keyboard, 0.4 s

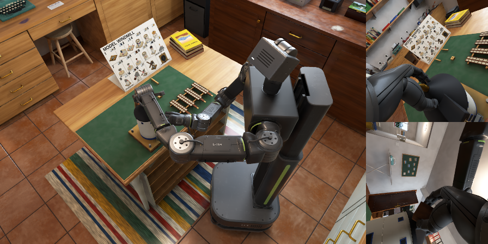R -144 1002 779, -86 27 42, -48 -70 -53, 33, tips 13 15 104, 19 62 106, 7 61 105, -9 36 47, -18 35 43. L -219 974 852, 0 100 0, 45 1 -89, 41, tips 12 -13 104, 20 -65 105, 5 -67 105, -8 -35 53, -18 -33 47. Base. Camera 1226, -3 80 60, 100 3 0

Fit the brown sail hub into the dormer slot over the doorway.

R> a4 f1 w3 i2 e1 j1 x15 thumb 0 1 -1 L> d1 f1 s1 x15
